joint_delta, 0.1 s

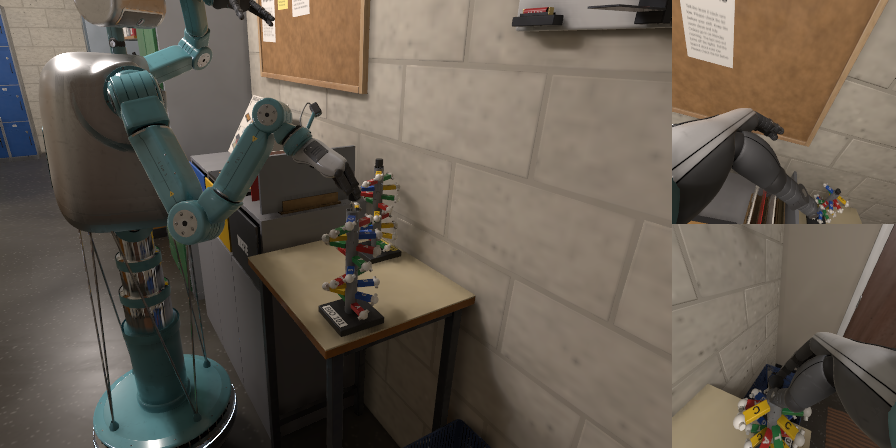R joints 13 29 38 124 6 -102 67, 396 -573 311, 58 1 -82, 2 -100 0, 9, tips 16 28 125, 16 60 126, 7 45 65. L joints 106 28 -41 114 67 -102 120, 433 51 666, 31 -78 -55, -92 -39 4, 96, tips 15 12 123, 21 -106 124, 4 -106 125. Torso joints 388. Base. Camera -50 -1303 595, 45 81 -38, 87 -49 0

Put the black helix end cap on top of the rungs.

R493492501499497511501491t501508498i500493498m500500500
